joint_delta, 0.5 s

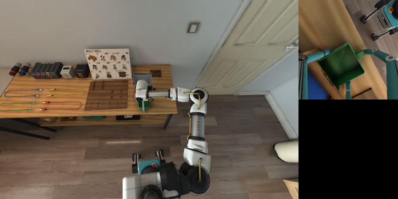R joints 107 23 -107 101 97 -76 -39, 602 -21 33, -1 -1 -100, -41 91 0, 109, tips 0 -62 199, 51 30 200, -53 31 199. Torso joints 253. Base. Camera 153 -13 978, 47 -6 -88, -13 -99 0

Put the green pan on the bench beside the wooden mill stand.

R504495493489504506493485t500509500i490493500m511491500 B500500500
